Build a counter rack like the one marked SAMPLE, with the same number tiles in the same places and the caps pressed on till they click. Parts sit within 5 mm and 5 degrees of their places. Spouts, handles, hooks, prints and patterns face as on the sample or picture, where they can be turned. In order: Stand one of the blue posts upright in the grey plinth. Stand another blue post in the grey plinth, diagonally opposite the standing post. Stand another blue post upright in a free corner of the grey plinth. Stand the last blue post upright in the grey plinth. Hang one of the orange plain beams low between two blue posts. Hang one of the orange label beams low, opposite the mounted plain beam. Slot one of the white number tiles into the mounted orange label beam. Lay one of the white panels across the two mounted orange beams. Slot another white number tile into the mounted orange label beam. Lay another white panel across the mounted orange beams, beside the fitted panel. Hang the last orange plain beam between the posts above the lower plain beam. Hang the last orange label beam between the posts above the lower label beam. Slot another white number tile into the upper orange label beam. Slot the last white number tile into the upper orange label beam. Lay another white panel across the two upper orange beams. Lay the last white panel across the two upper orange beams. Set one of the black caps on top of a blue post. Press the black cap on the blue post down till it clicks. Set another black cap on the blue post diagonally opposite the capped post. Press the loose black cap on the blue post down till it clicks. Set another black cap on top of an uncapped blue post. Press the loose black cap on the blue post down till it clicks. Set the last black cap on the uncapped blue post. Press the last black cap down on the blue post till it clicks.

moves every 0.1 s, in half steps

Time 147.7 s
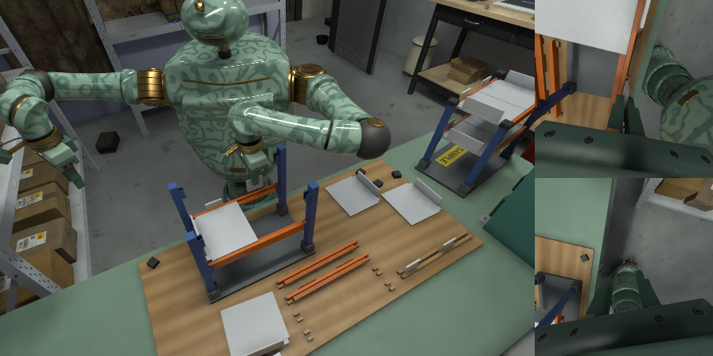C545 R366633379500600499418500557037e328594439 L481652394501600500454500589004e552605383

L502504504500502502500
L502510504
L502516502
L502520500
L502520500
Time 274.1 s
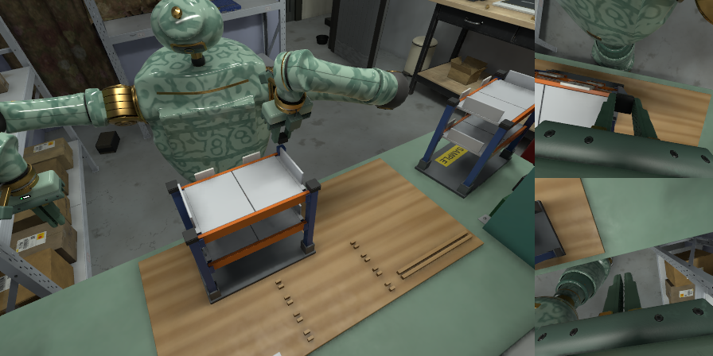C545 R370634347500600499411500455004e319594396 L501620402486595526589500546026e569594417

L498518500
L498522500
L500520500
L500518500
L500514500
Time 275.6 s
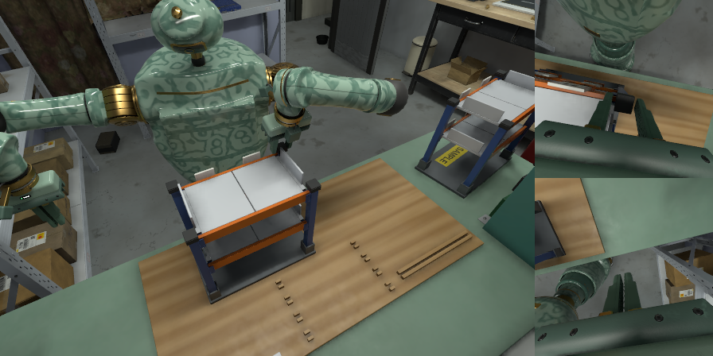C545 R370634347500600499411500455004e319594396 L500628402486595527589500546036e570599417

L499480504
L497464506
L497472508
L497488508
hold
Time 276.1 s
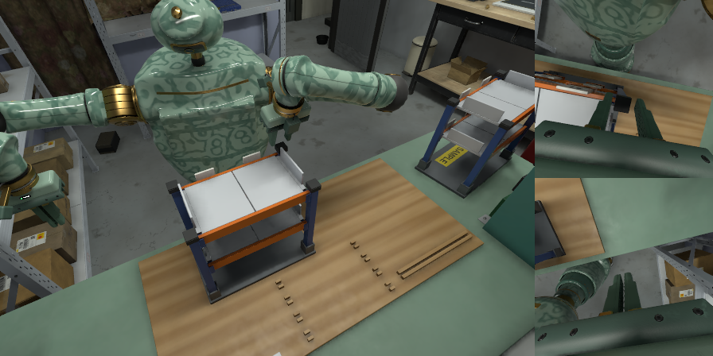C545 R370634347500600499411500455004e319594396 L500623403486595527589500546036e569596416

hold
hold
L500500502500500500471
hold
hold
hold
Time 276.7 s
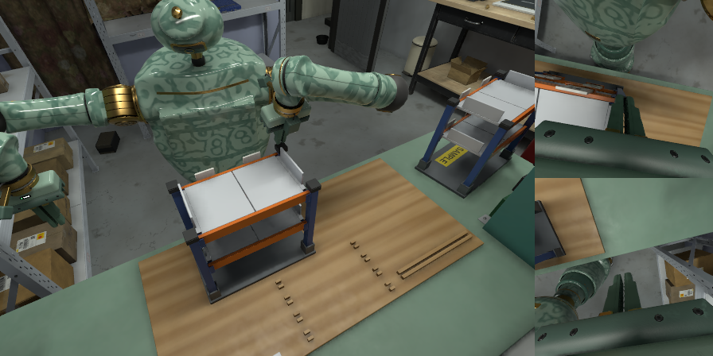C545 R370634347500600499411500455004e319594396 L500623403486595527589500546004e569596416

L500506500
L500516500
L500522502
L500522500
L500526500
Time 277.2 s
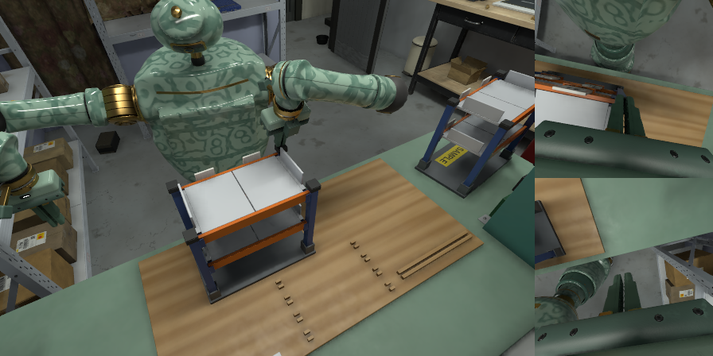C545 R370634347500600499411500455004e319594396 L500625403486595527589500546004e570597417

L500528500
L502530500
L504500498
hold
L500502500
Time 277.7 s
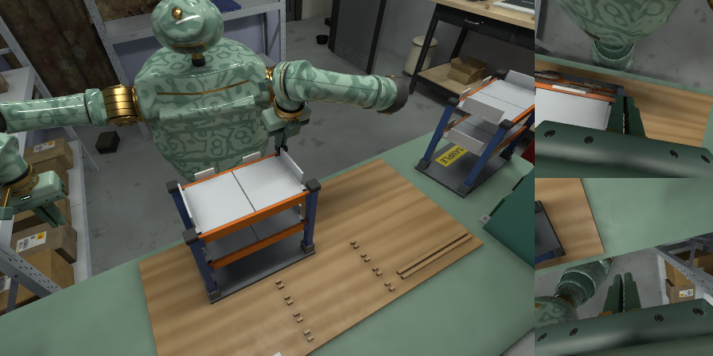C545 R370634347500600499411500455004e319594396 L500625403486595527589500546004e569597416

hold
hold
hold
hold
R500500500500500500540 L500500502
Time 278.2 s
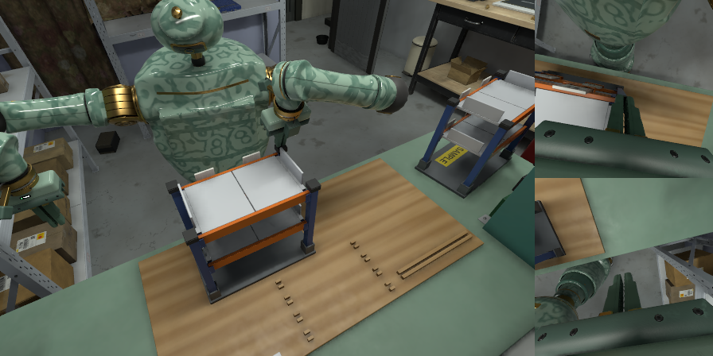C545 R370634347500600499411500455004e319594396 L500625403486595527589500546004e569597416

R500500500500500500540 L502486504
R500500500500500500540 L505466509
R500498502500500500540 L513436523
R500498502500500500536 L521418534500500500540
L521424534500500502540
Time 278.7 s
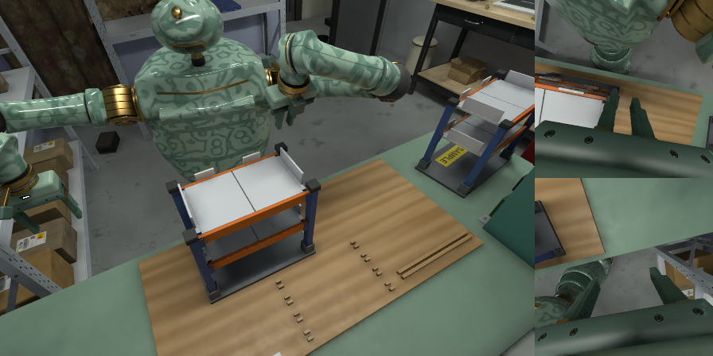C545 R370634347500600499411500455080e319594396 L503611408486595527589500546037e570591420

L516446526500500502540
L508472515500500500536
hold
hold
hold
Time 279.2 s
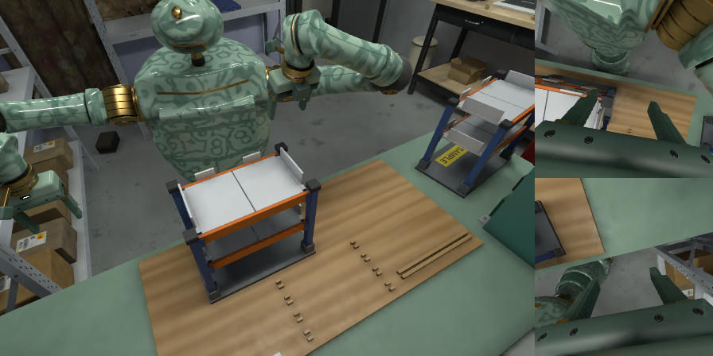C545 R370634347500600499411500455080e319594396 L505606410486595527589500546081e571587423

hold
hold
hold
hold
hold
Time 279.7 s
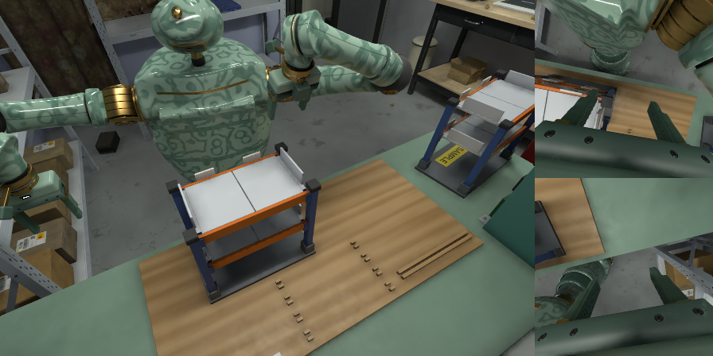C545 R370634347500600499411500455080e319594396 L505606410486595527589500546081e571587423

done
